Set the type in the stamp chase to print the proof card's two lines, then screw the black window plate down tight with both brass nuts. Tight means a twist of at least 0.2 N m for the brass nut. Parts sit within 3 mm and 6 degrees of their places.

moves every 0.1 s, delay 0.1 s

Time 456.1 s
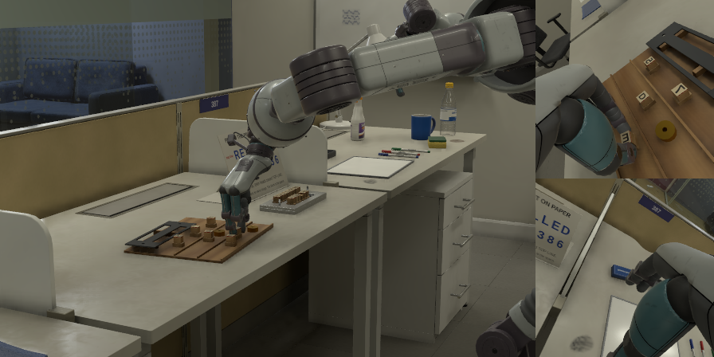C511 R581559894499600500419499559119t521486652i530630654m506630655e699557914 L481624735500600500544500590002t521458653i524425655m509446584e526531658

L500496500
L500492500
L501485502t502487497m500499498
L502477504e500490497
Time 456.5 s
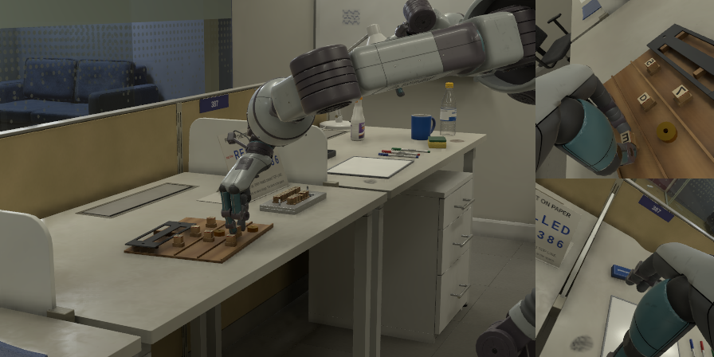C511 R581559894499600500419499559119t521486652i530630654m506630655e699557914 L481622735500600500544500590002t521458653i524425655m509446580e526531658

L506474513500503500500
L512477527499508500500m500499499
L519485543498515499500
L523491556497522499500e483501534
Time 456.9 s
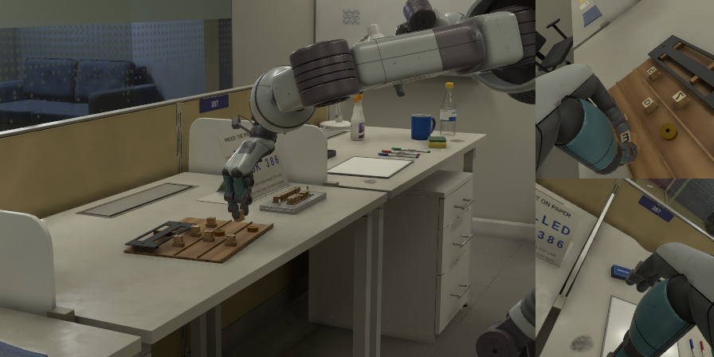C511 R581559894499600500419499559119t521486652i530630654m506630655e699557914 L485613743500600499551500586002t521458653i524425655m509445579e523529662

L526495561496527498500e482501539
L528497563496529498500e483502541
L528497563497529497500e485503542
L528497563497529497500e486501543
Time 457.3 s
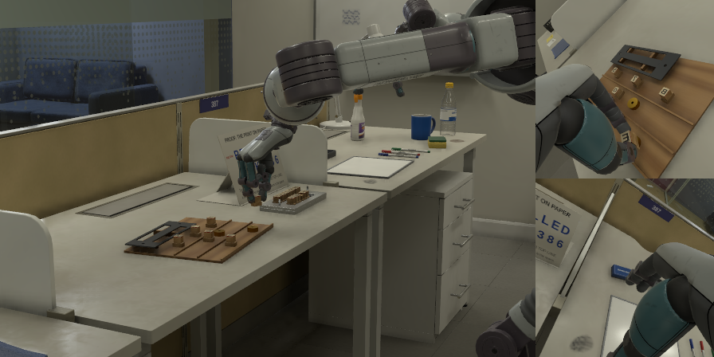C511 R581559894499600500419499559119t521486652i530630654m506630655e699557914 L495610767501600494579503561003t521458653i524425655m509445579e516530679

L528497563497529497500e488501543
L528498563498529496500e490500545
L528498563498529496500e491498544
L528498562498529495500e493497544
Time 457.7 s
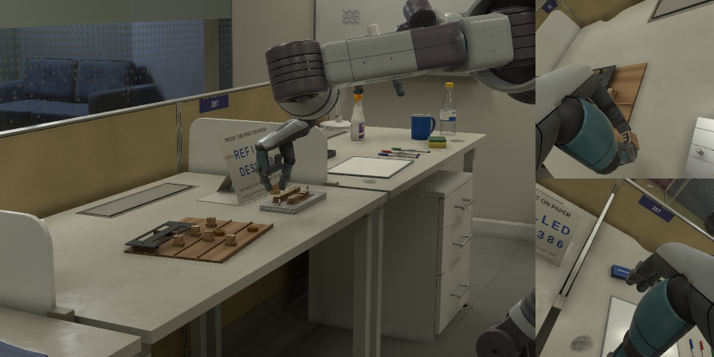C511 R581559894499600500419499559119t521486652i530630654m506630655e699557914 L507609792503599488597500525003t521458653i524425655m509445579e512529698

L527497563498529495500e495497545
L527498563498529494500e496496542
L527500560499527494500e498497541
L524502556500524495500e500499539
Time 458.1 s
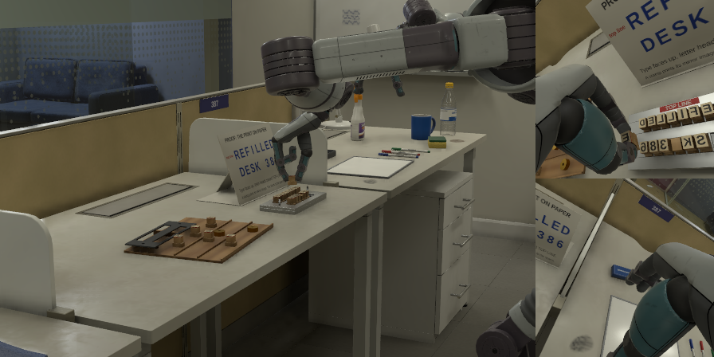C511 R581559894499600500419499559119t521486652i530630654m506630655e699557914 L518609817504598482598493484003t521458653i524425655m509445579e510528717

L520507546500518496500e502504534
L515514533500510497500t503488496e503509527
L508517519501504499500e503510517
L503516508
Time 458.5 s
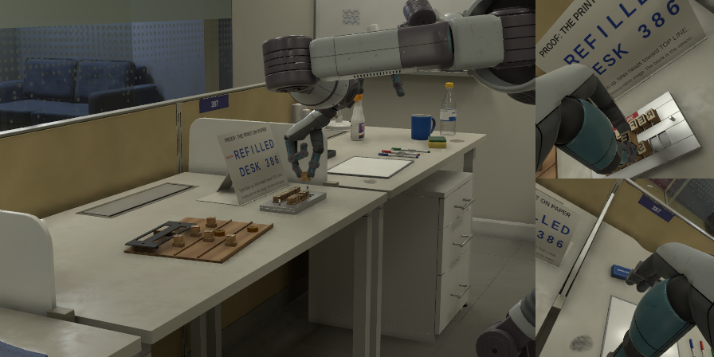C511 R581559894499600500419499559119t521486652i530630654m506630655e699557914 L526612834505598479592488464003t522458653i524425655m509445579e511530729

L500510502
L500505499
L500502499
hold
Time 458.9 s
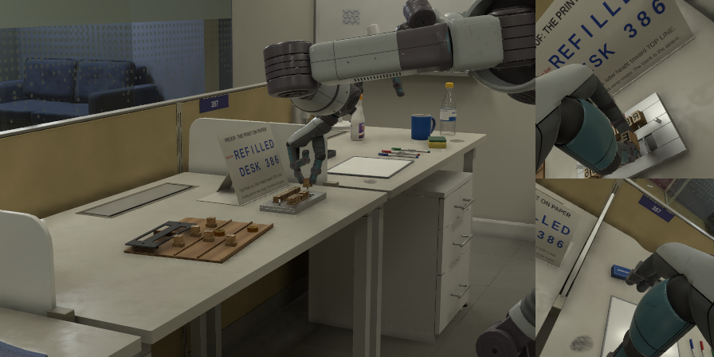C511 R581559894499600500419499559119t521486652i530630654m506630655e699557914 L526616836504598481592489463003t522458653i524425655m509445579e511532729

hold
L500501499
L501502498501501502500
L501504497501501503500
L501505498
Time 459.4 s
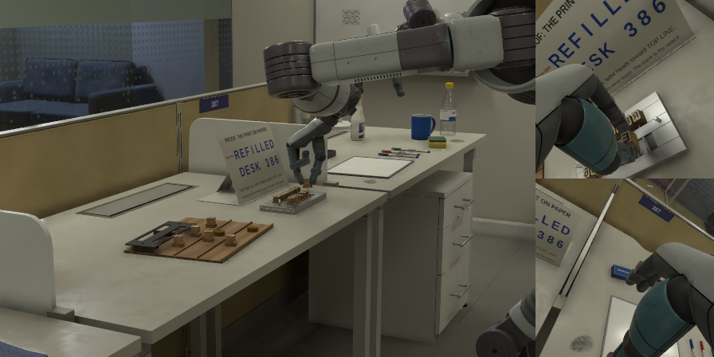C511 R581559894499600500419499559119t521486652i530630654m506630655e699557914 L526616835503598481592490462003t522458653i524425655m509445579e511532729

L500506499
L500506499
L500506499
L500506499
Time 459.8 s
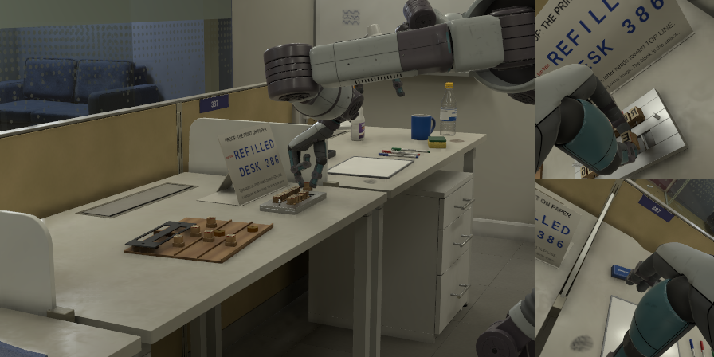C511 R581559894499600500419499559119t521486652i530630654m506630655e699557914 L526619834502598482592491462003t522458653i524425655m509445579e511534729

L500506500
L500506500
L500504501
L499503502
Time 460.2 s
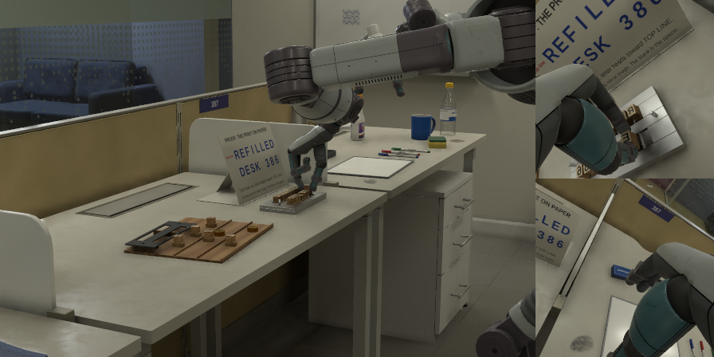C511 R581559894499600500419499559119t521486652i530630654m506630655e699557914 L526621834502598482592491462003t522458653i524425655m509445579e512535729

L499501502503500501500
L500502498508500502500e499502486
L500502495512500502500
L500503495512500500500
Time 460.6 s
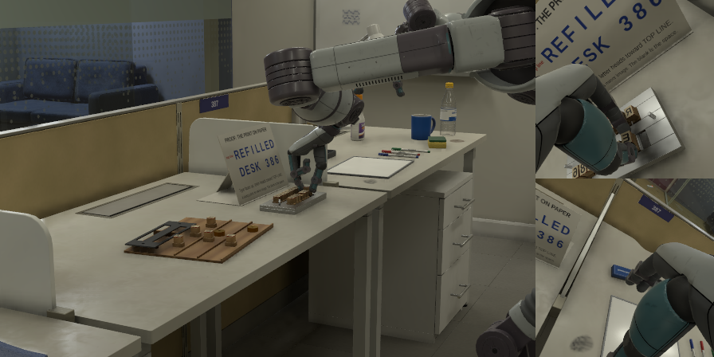C511 R581559894499600500419499559119t521486652i530630654m506630655e699557914 L526622835500599488592496462003t522458653i524426655m509445578e511536724

L500503496509500499500
L500503497505500499500
hold
L500500500501499499500
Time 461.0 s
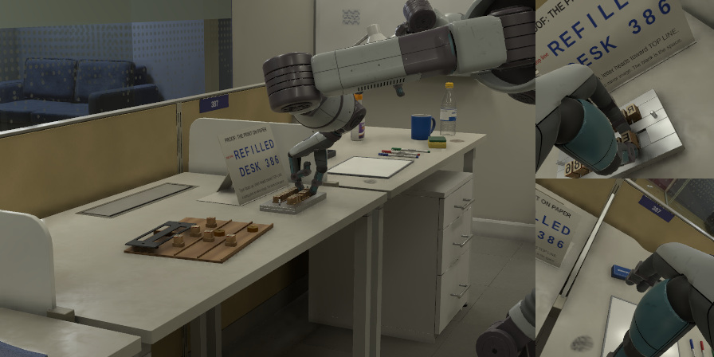C511 R581559894499600500419499559119t521486652i530630654m506630655e699557914 L526623833501600499592499461003t522458653i524425655m509445578e512538718

hold
hold
Lt502490497i501509497
Lt500497499i500503499
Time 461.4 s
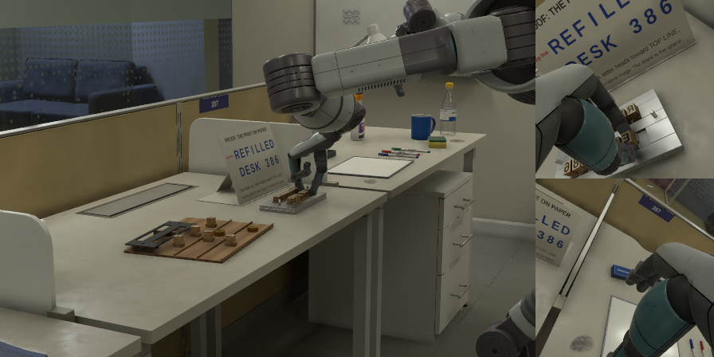C511 R581559894499600500419499559119t521486652i530630654m506630655e699557914 L526623834502600499593498462003t522458653i524425655m509445578e512538718

Lt500501500i500499500
hold
Lt500501500
Lt500501500i500499500
